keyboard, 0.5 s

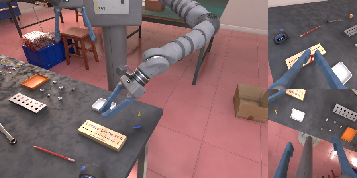R -232 275 697, 0 100 0, -100 0 -6, 124. L -102 459 466, -70 64 -31, -41 -1 91, 11. Camera 562, 0 61 80, 100 0 0

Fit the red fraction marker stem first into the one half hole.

L> a15 f18 s18 k10 q12 j15 x3
